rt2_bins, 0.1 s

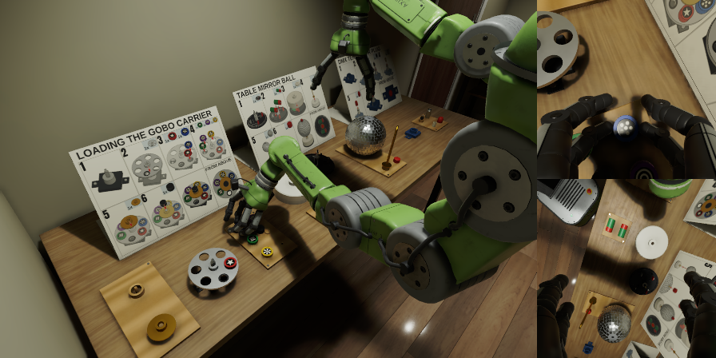R 649 38 369, 0 2 -100, 70 71 1, 126, tips 18 -74 147, 18 74 147, -18 74 147, -18 -74 147. L 583 368 35, 0 57 -82, 100 0 0, 31, tips 18 23 147, 18 -24 147, -18 -24 147, -18 24 147. Base. Camera -61 517 699, 74 -29 -61, -35 -94 2

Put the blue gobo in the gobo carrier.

0 128 128 128 128 128 128 0 128 128 128 128 128 128 128 128 128 128 128 128 128 128 128 128 128 128 212 128 124 128 128 133 127 128 133 127 128 123 127 128 128 128
